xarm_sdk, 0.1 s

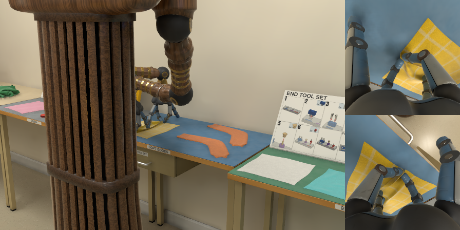R 458 329 152, 0 -1 -100, 13 99 -1, 0, tips 0 -13 176, 116 0 177, 0 7 174, -117 0 177. L 729 328 151, 0 0 -100, -12 -99 0, 1, tips 0 12 175, 128 0 172, -1 -9 174, -117 0 176. Base. Camera -1061 -1095 795, 77 58 -26, 60 -80 0
right.set_servo_cartesian([457.5, 328.7, 152.3, -179.6, 0.0, 172.8])
right.set_gripper_position(1)
right.move_thumb(0.0, -13.2, 175.7)
right.move_index(115.9, 0.0, 177.0)
right.move_middle(0.0, 6.6, 174.3)
right.move_ring(-117.4, 0.2, 176.6)
left.set_servo_cartesian([728.8, 328.0, 151.4, 179.8, 0.0, -7.0])
left.set_gripper_position(3)
left.move_thumb(0.0, 11.6, 175.1)
left.move_index(128.1, 0.0, 171.7)
left.move_middle(-1.0, -8.6, 173.7)
left.move_ring(-117.1, 0.5, 176.2)
base.move(0.0, 0.0, 0.0)

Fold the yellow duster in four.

right.set_servo_cartesian([456.9, 330.4, 176.5, -179.9, -0.1, 172.8])
right.set_gripper_position(0)
right.move_thumb(0.0, -4.9, 171.2)
right.move_index(116.5, 0.0, 176.3)
right.move_middle(0.0, -6.6, 166.0)
right.move_ring(-116.3, 0.1, 177.2)
left.set_servo_cartesian([727.7, 329.6, 175.9, 179.9, -0.2, -7.0])
left.set_gripper_position(0)
left.move_thumb(0.0, 3.8, 170.6)
left.move_index(129.8, 0.0, 170.5)
left.move_middle(0.2, 2.4, 167.0)
left.move_ring(-116.5, 0.4, 176.9)
base.move(0.0, -0.1, 0.0)
